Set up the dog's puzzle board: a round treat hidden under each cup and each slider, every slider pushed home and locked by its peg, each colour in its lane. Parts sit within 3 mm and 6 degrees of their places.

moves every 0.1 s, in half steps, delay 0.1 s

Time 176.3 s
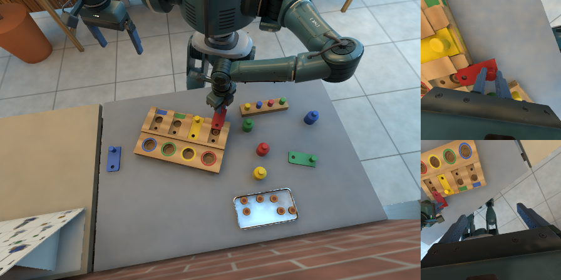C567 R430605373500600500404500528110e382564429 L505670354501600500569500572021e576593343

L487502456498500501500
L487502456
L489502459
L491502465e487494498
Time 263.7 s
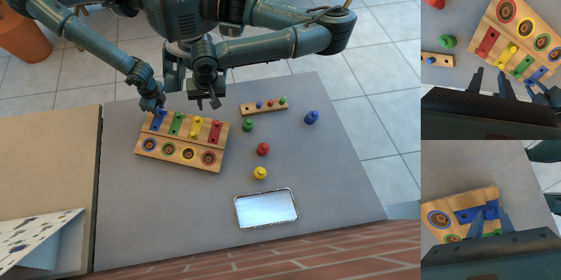C567 R443667355499600500526500597032e387570380 L495642341500600500400500490033e568582355

R445418518 L580526537505492503500
R418436525 L587530539507492502500
R403456530e414480577 L587530541508492499500
R393468533e414490583 L587530541506492500500
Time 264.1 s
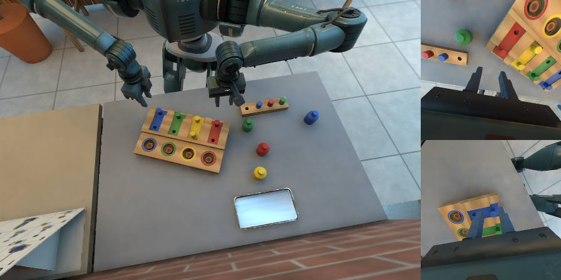C567 R432651358499600499526501597032e374562392 L511648349498600504401499485038e583591367

R393470533e416500589 L587530541506492500500
R393472533502500499500 L587530539506492500500
R399474531e420536590 L584532538506492500500
R418480525e438540573 L581532536506492500500
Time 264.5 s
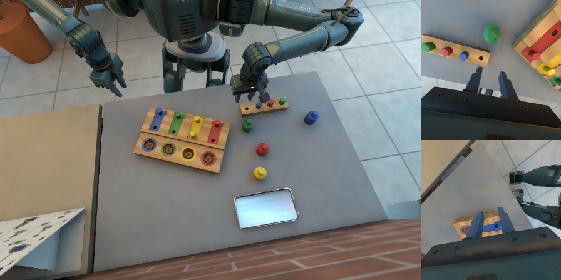C567 R410644365500600499526500597032e356562410 L529654358497600509402499479038e596604389

R440484518e458536552 L575532534506494500500
R467492509e477522526 L559528525504496499500
R488498502 L539524515502496499500
L519516506
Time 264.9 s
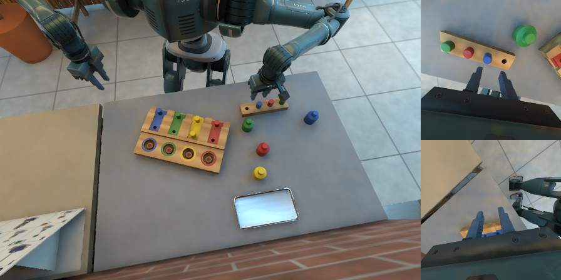C567 R397640369501600500526500597032e346570422 L544661365496599513403499474038e599615411

L507510502
hold
hold
hold
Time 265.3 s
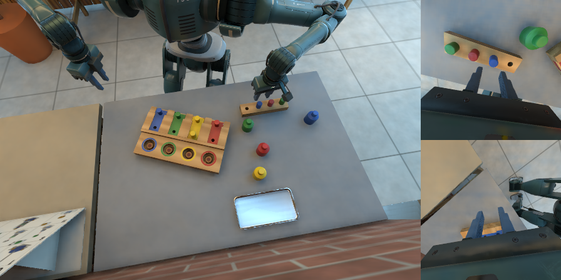C567 R397640369500600500526500597032e346570422 L547663366496599513404499473038e599616414

hold
hold
L499510490
L500522481
L499530485e499498485
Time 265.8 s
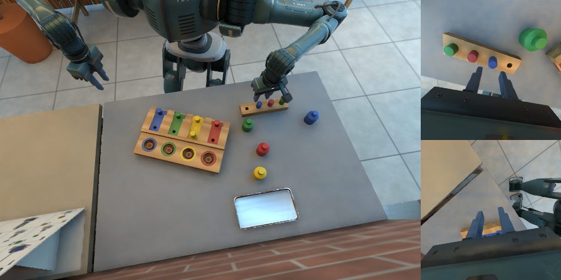C567 R397640369500600500526500597032e346570422 L546664365496599513404499474038e599615413

L500532494e497502492
L499530498500500500500e499502498
L500526500500500500476
L500516500
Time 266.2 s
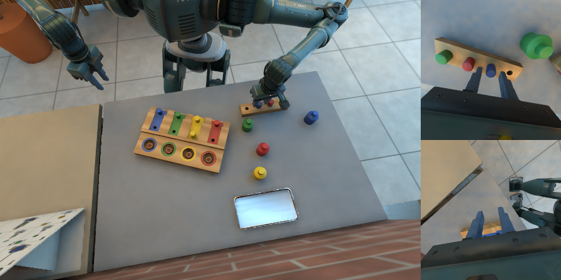C567 R397640369500600500526500597032e346570422 L546671363496599513404500474038e599615411

L500508500
hold
hold
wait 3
L500486500
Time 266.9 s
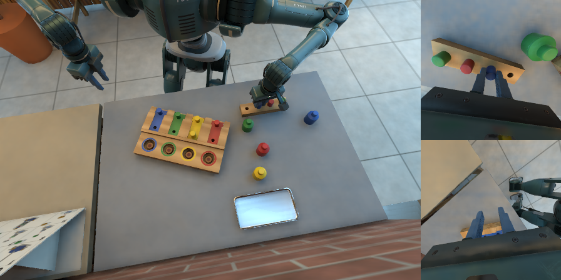C567 R397640369500600500526500597032e346570422 L546672363496599513404500474022e599615411

L500472500
L500464500
L496462499
L471456495
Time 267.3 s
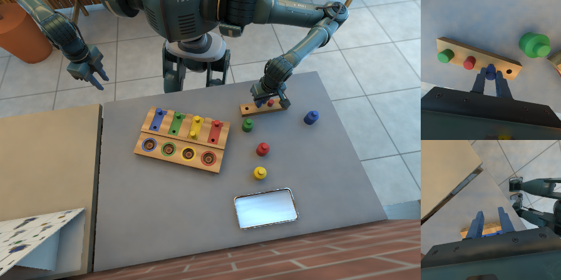C567 R397640369500600500526500597032e346570422 L546668363496599513404500474022e599615412

L443450487
L420458482
L405470479502500499500
L396480478
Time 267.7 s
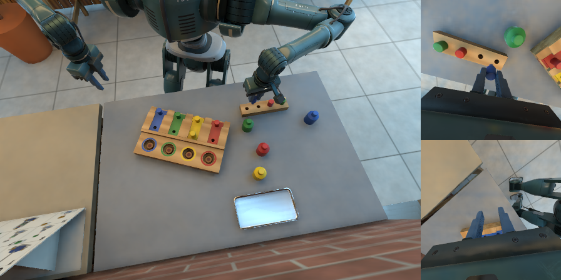C567 R397640369500600500526500597032e346570422 L536658361496599513404500474022e598609398

L393486474
L393490474e430430382
L393490474
L394490474
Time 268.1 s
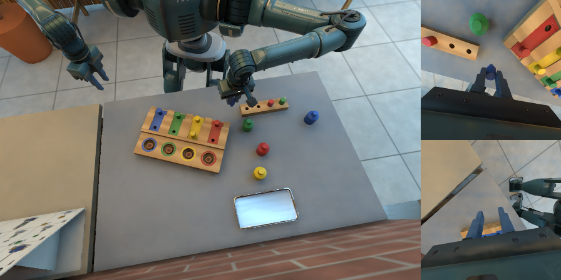C567 R397640369500600500526500597032e346570422 L514655355497599514403501474022e586594370

L393492474
L393492474
L393492474e395470436
L392492472e394474447
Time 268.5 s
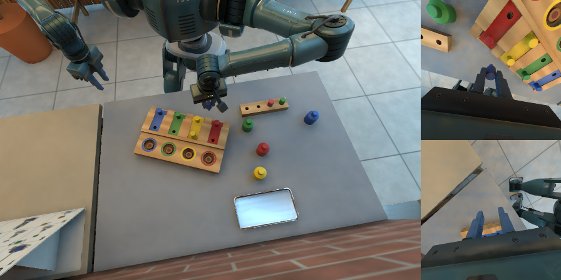C567 R397640369500600500526500597032e346570422 L494653351497599513403501474022e566585352

L392492472
L392492472
L392494472
L392500472
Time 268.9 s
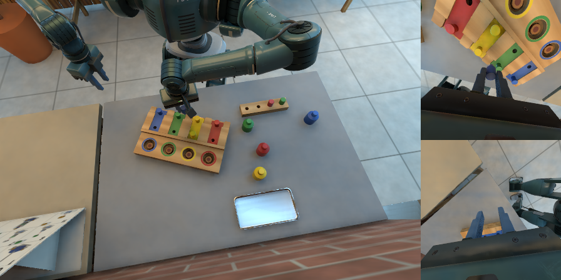C567 R397640369500600500526500597032e346570422 L469651344497599513403500474022e544581342

L394506472
L401522474
L413538478
L444546483
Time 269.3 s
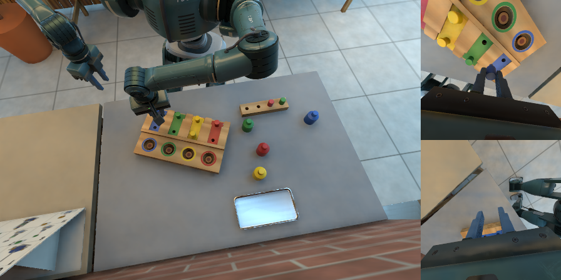C567 R397640369500600500526500597032e346570422 L447652339497599514403500474022e522583338

L473542488
L492528494
L499514498
L502506499500500500500
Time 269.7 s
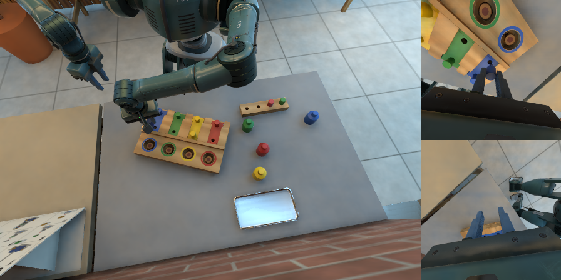C567 R397640369500600500526500597032e346570422 L438660337496599513404500474022e513588337

hold
hold
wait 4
L501502502
L504504505
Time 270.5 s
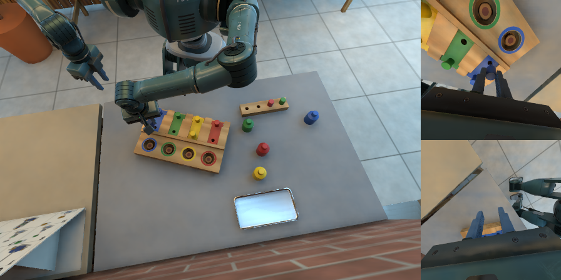C567 R397640369500600500526500597032e346570422 L439661337496599513404500474022e513588337

L506504504
L503504503
L500506500
L500510500
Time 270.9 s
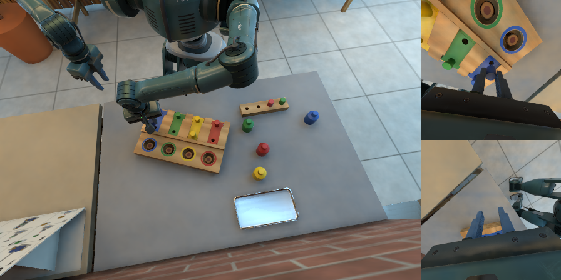C567 R397640369500600500526500597032e346570422 L439662338496599513404500474022e514589337

L500512500
L500512500
L500510500
L500510500
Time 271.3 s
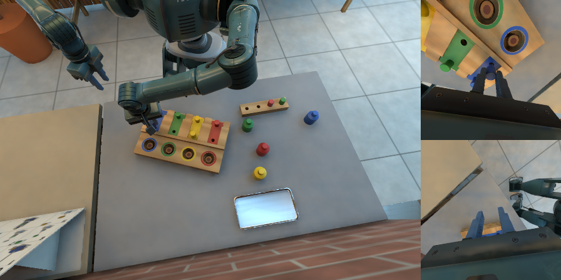C567 R397640369500600500526500597032e346570422 L439664338496599513404500474022e513590337

L500510500
L500512500
L500512500
L500510500
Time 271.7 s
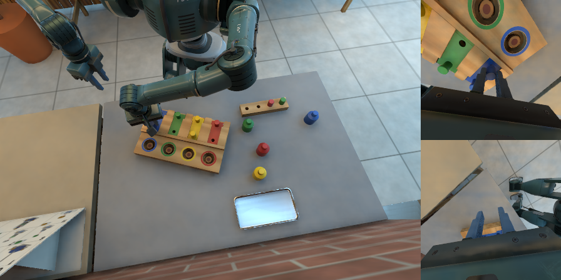C567 R397640369500600500526500597032e346570422 L439666338496599513404500474022e513591337

L500510500
L500512500
L500510500
hold
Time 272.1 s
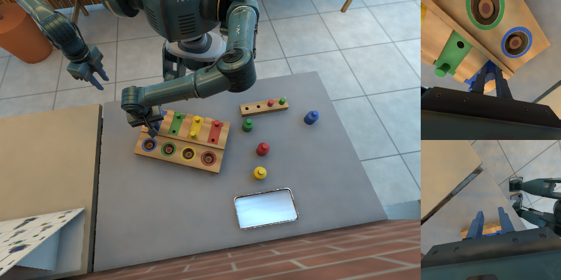C567 R397640369500600500526500597032e346570422 L439668338496599513403500474022e513592337

hold
L500504500500500500510
hold
L500502500
hold
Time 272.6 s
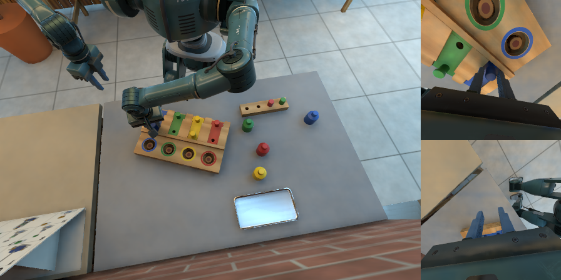C567 R397641369500600500526500597032e346570422 L439669338496599513404500474032e513593337

hold
hold
L503474501e503478503
L507446502
L532428506
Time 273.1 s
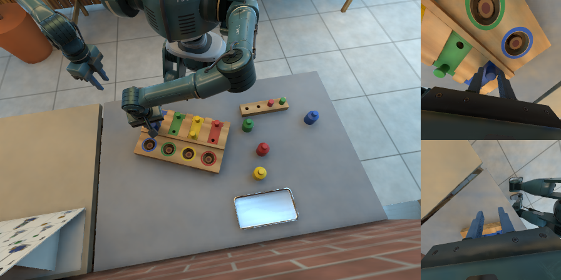C567 R397641369500600500526500597032e346570422 L440668338496599513404500474032e513591337

L559428514499500498506
L584444519497500499500
L598464522497500499500
L607484524
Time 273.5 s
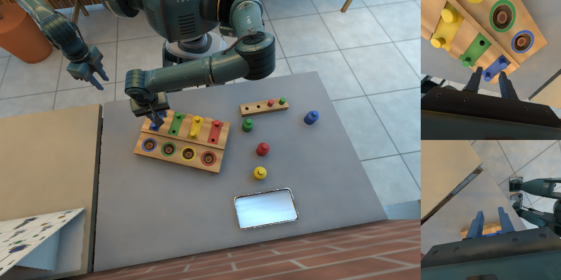C567 R397640369500600500526500597032e346570422 L450653340496599512404499474038e525582338

L611494524497500499500
L611500524
L611500524497500497500
L611504524
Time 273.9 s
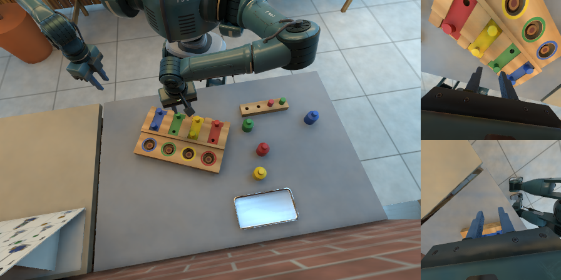C567 R397640369500600500526500597032e346570422 L473651345496599510404499473038e548580344

L609504525497500497500e605514558
L609504523e605520569
L609502525497500499500
L611504524497500499500
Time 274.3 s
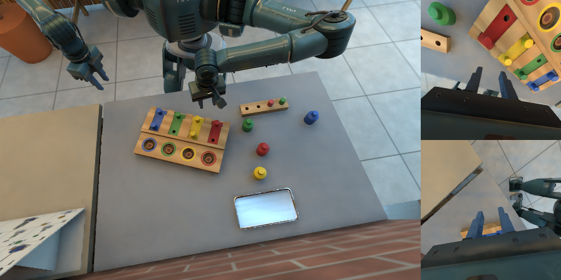C567 R397640369500600500526500597032e346570422 L496651351497600507404499473038e571584356

L611504522497500497500
L609502523497500497500
L611502522497500497500
L611504522497500497500
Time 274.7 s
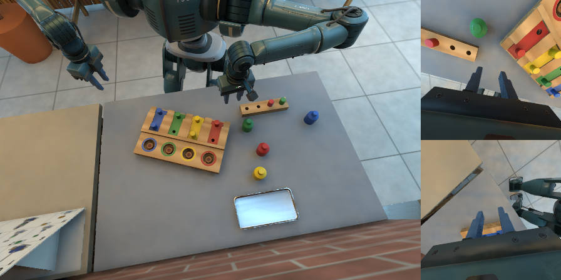C567 R397640369500600500526500597032e346570422 L519652356498600505404499473038e591597378

L611504522497500497500
L609504523497502499500
L609506523497500499500e505550637
L611514524497500497500e496514634
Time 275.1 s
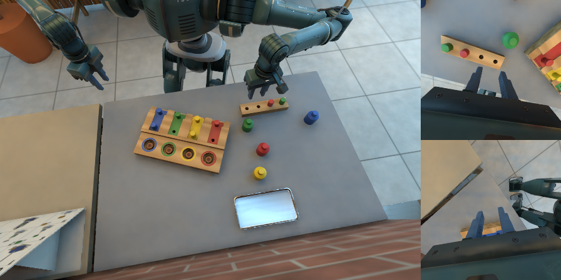C567 R397640369500600500526500597032e346570422 L542652361498600503404499473038e599615406

L609520525497500497500e488484624
L602532521497500497500e483470609
L588544517e482478586
L558550510
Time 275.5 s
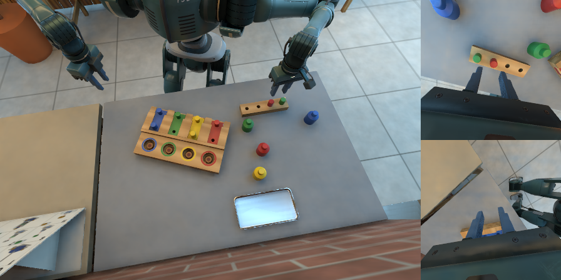C567 R397640369500600500526500597032e346570422 L564657366498600501404499473038e596615432

L529546505499500498500
L511528501
L503512501
L500504500
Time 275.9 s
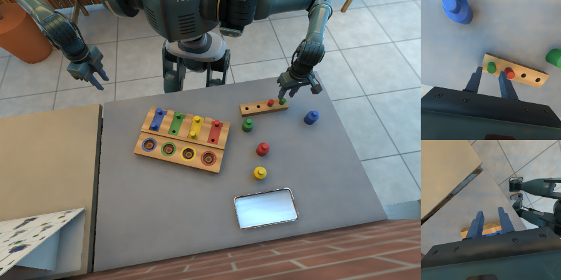C567 R397640369500600500526500597032e346570422 L572665368499600500404500473038e595613439

L500502500
hold
hold
hold
L497516499
